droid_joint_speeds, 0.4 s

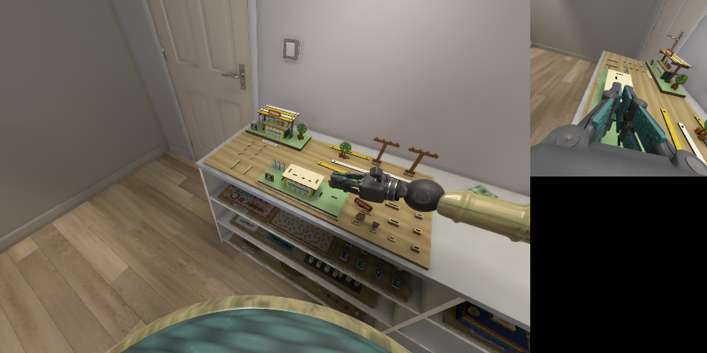R joints 103 74 62 130 115 7 -34, 640 -156 150, 46 82 -34, 87 -49 1, 5. Torso joints 577. Base. Head 9 44. Camera 132 12 629, 71 11 -69, 15 -99 0

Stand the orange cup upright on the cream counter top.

[-0.64, -0.06, 0.64, -0.08, 0.40, -0.01, -0.50, 1.00, 0.000, 0.000, 0.000, 0.000, 0.00, 0.00]
